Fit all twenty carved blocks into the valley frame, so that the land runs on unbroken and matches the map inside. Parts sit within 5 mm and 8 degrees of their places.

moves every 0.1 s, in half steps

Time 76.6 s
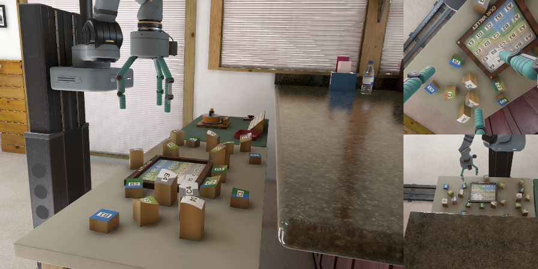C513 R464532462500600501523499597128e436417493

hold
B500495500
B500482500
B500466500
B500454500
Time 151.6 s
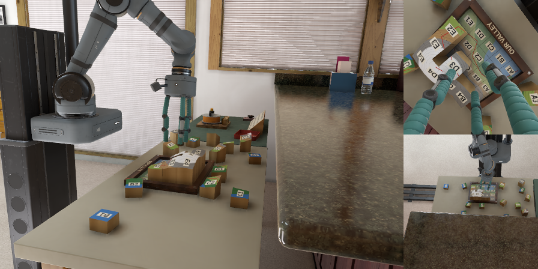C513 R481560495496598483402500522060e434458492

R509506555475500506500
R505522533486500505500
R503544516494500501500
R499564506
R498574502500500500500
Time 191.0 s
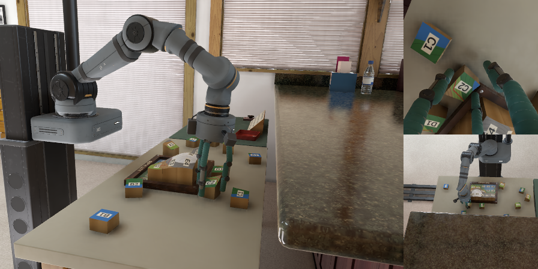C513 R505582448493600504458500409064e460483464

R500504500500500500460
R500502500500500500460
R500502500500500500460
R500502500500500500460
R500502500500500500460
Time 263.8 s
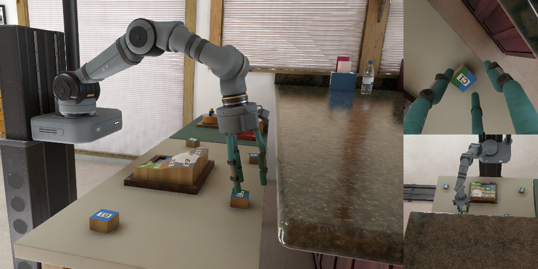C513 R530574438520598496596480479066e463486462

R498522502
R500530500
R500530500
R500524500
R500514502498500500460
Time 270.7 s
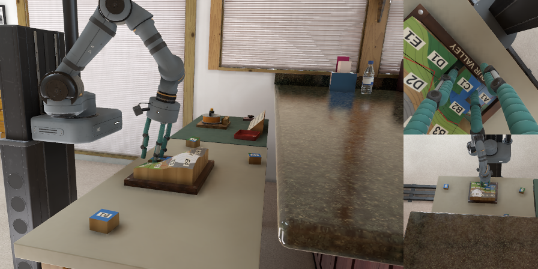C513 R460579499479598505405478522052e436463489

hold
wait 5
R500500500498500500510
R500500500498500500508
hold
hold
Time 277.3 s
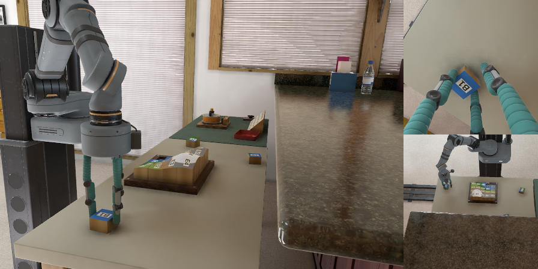C513 R450582410500600501531500595053e418473444

R500500500500500500460
R500500500500500500460
hold
hold
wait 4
R501486506500498500500
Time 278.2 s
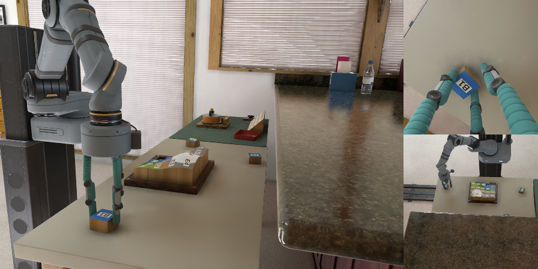C513 R450582410500600501531500595052e418473444

R503468516500492500500
R506440543500480500500
R508418571500466500500
R509408599500454502500e465446579
R511412619502444502500
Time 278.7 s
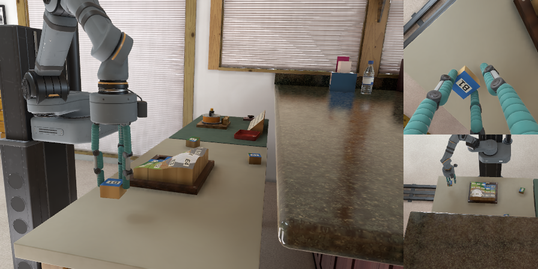C513 R451565424500600499507501600052e412462458

R510438629502440502500
R512466632502438502500
R512486634504438502500
R512496634504438502500
R512500634504436502500
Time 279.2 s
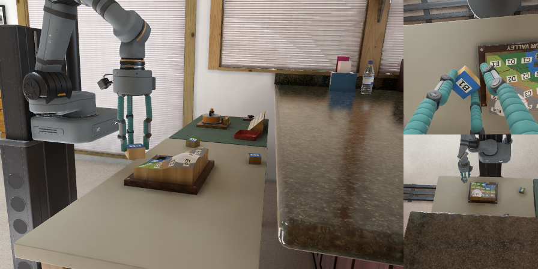C513 R454556459500600499453501588052e405453476

R514500634502436500500
R512500634502438500500
R512502632502438502500
R512514630504440502500
R513530622504444502500
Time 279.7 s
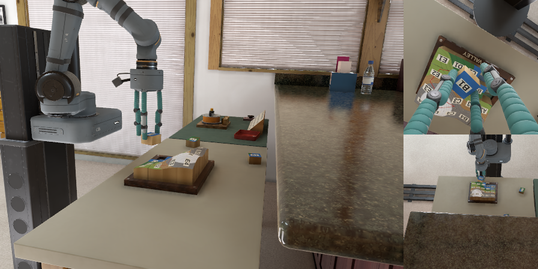C513 R457557494499600499412500548052e408452485

R509556599502454500500e551518539
R505574573502466500500e555522539
R500564542504480498500
R502542518504492498500
R502520504
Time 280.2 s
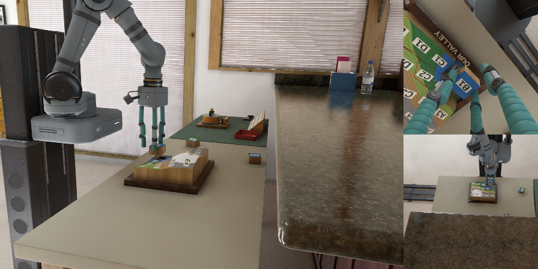C513 R458571510499600499403500523052e420456494

R500506500
hold
hold
hold
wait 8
R506504499500498500500
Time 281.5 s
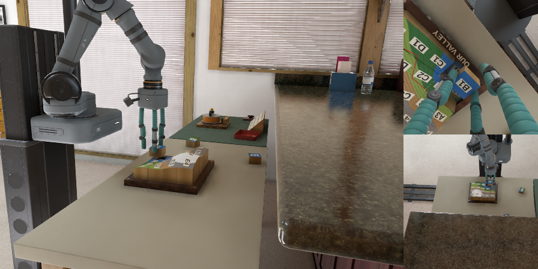C513 R458572510500600500403500523052e420456494

R514508497
R514510497500498500500
R510510497
R508514499
R506520499
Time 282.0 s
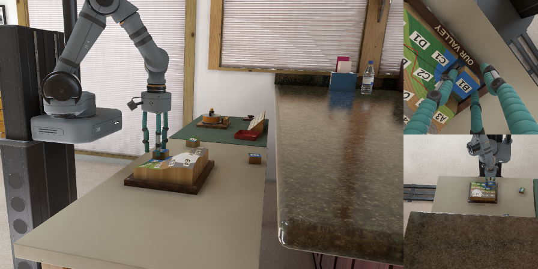C513 R461576510499600500402499521052e424458495

R504524500
R500522500
R498516500
R498510500500500500500
hold
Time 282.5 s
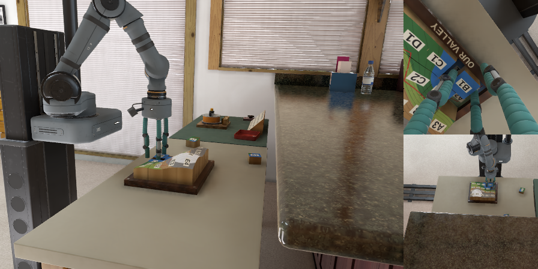C513 R461580509499600500402499521052e428460496

hold
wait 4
R500500500500500500510
R500500500500500500508
hold
hold
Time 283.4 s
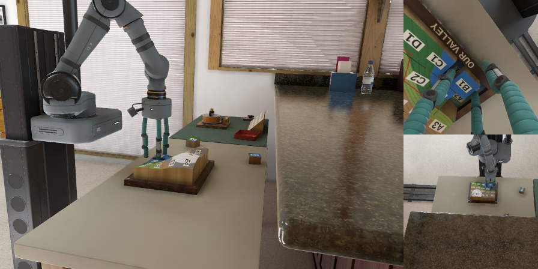C513 R461580509499600500402499521060e428460496

hold
R500498502490500503500
R498492504477500506500
R500490504471500507500
R500490504471500505500
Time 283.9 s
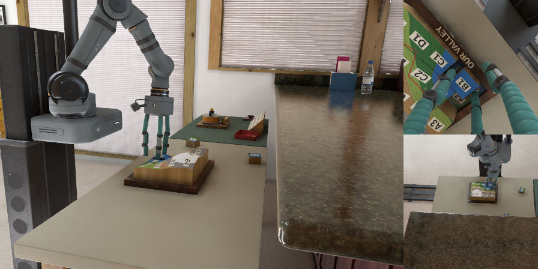C513 R461579510495599484402499521060e431460501

R500494496480500504500
R497498488
R496500480
R494500475
R496500482
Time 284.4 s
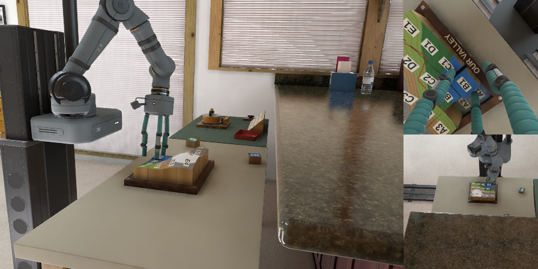C513 R460578506494597478402499521060e432461503

R497500488
R499500494
hold
hold
R500500500
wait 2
R500496504
R501490510
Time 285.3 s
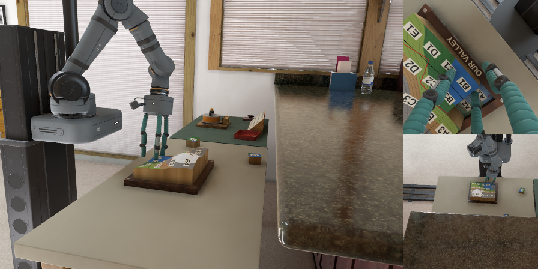C513 R460578505494597478402499521060e431460502

R505480516500502500500
R511476529502504498506
R521476552504508498500
R531482577506512497500
R539492600507514495500
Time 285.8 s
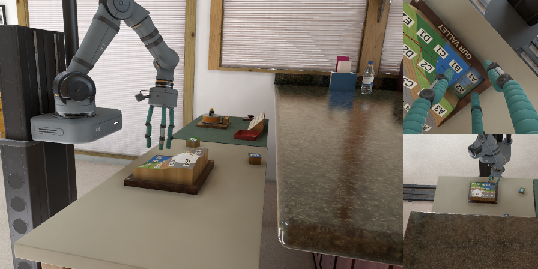C513 R464572516495598481404500527066e433460506

R542498612509516495500
R544500616510516495500e537526554
R546502617510516495500e535528553
R544502616510516495500e535530555
R546502619512518495500
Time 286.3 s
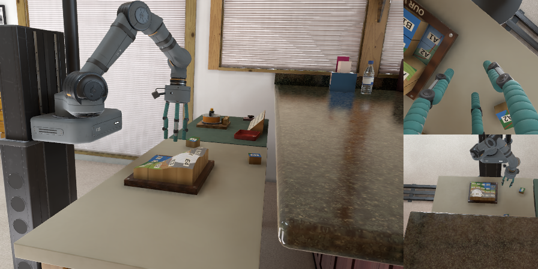C513 R477572551497599490410501543066e445468524

R546502617512518495500
R544504610510516495500
R539506600510514495500
R531508581508512497500
R521506552506508497500
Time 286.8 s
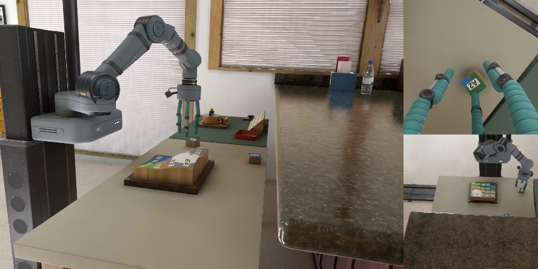C513 R486573576498600497416500554066e453474537

R514504527
hold
R502500500502500498500
hold
hold
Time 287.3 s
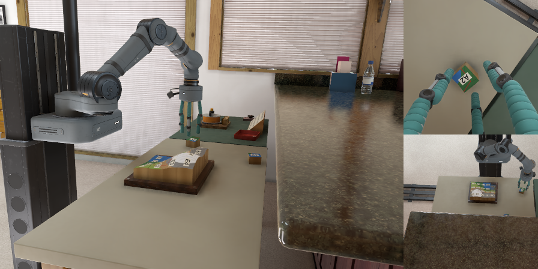C513 R487574579500600499417500556066e454475538

R502512500
R502524500
R500530500
R500530500
R500524498
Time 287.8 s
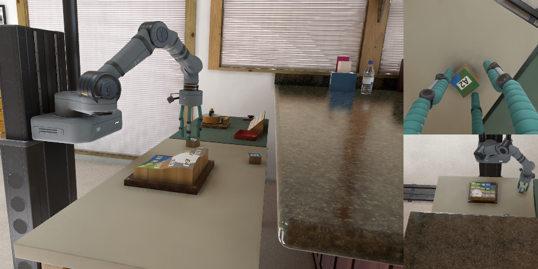C513 R488579579499600499417500556066e455478540

R500516500502500500460
R500510500502500500460
R500504500500500500460
R500502500500500500460
R500500500500500500460
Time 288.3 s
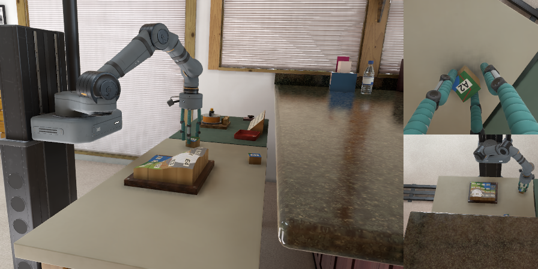C513 R488582579499600500417500556053e455479540

R500500500500500500460
R500500500500500500460
hold
hold
hold
hold
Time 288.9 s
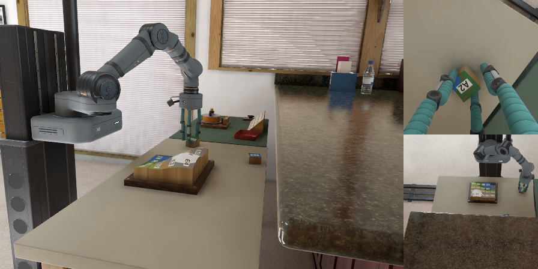C513 R488582579499600500417500556052e455479540

R497486494500504500500
R493466483500510500500
R488436455500526500500
R483416424498542500500
R477418396500558502500
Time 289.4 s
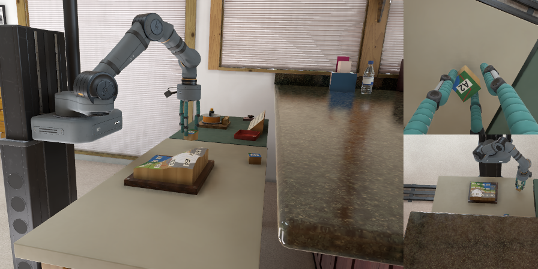C513 R485570570500600500429500570052e449470530

R471434377500570502500
R470462367498576502500e440466406
R468486365498576502500
R470498367498574502500
R471500375500570502500
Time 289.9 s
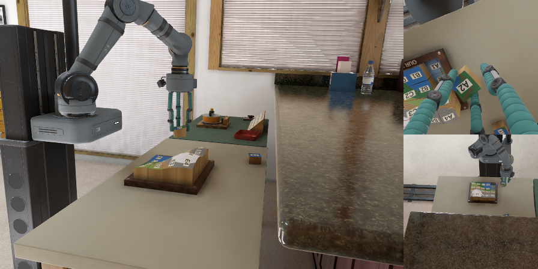C513 R478560535500600500489500599052e434460506

R477510398498558502500
R483520426498542502500
R492528459498524500500
R497530484498510500500
R498520496
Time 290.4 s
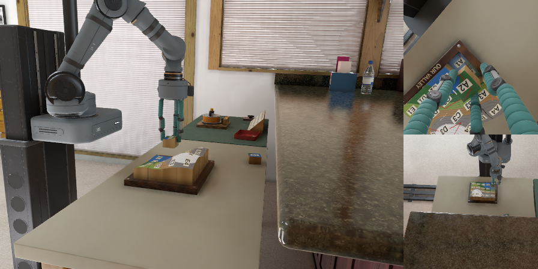C513 R474566518499600500523500597052e429460498

hold
hold
hold
hold
hold
R502500502
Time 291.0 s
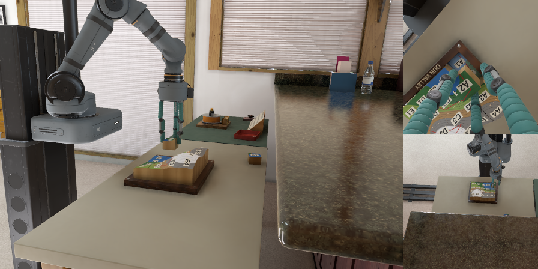C513 R474567518499600499523501597052e430460498

hold
hold
hold
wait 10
R500514498
R500528498502500500500
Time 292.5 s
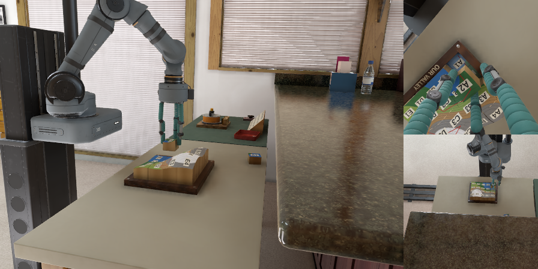C513 R474569518499600499523501597052e430460498

R500534500
R500532500
R498528496
R499526494
R498524498
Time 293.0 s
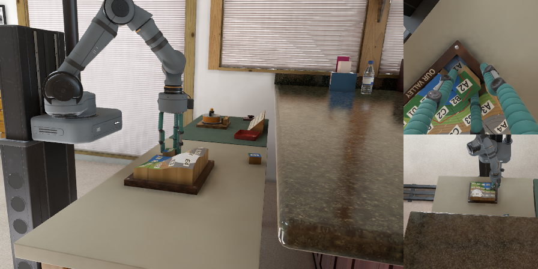C513 R474577517499600500523500597052e434464499

R500522500
R500516500
R500510500
hold
hold
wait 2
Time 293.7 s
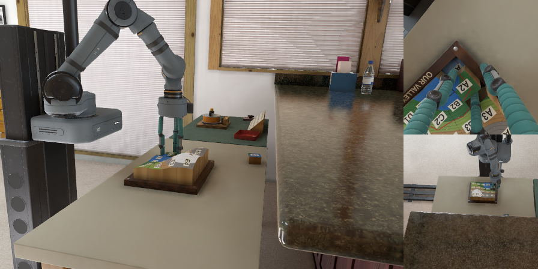C513 R474580518499600500523500597052e436465500

hold
hold
R500500500500500500510
R500500500500500500508
hold
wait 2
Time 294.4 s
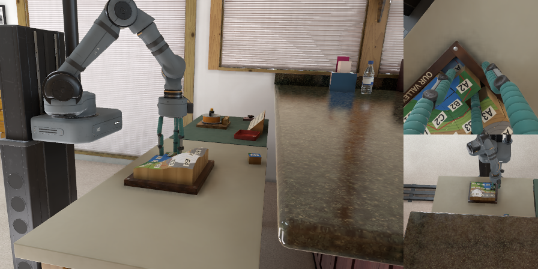C513 R474580518499600500523500597060e436465500

R500498500497500492500
R498494500494500479500
R494488501493500467500
R494486501492500459500
R494488503491500461500
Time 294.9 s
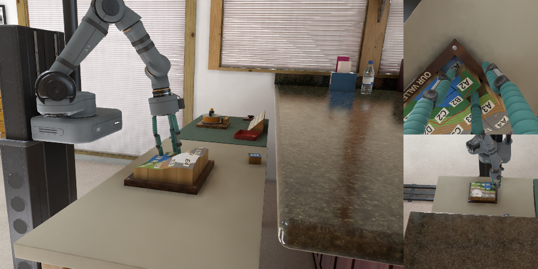C513 R474578517521598495523500597060e423462502

R493490505493502467500e438500521
R494494503493502471500e462496521
R498494504494500475500
R502496504496500482500
R510496501499500490500e514494503
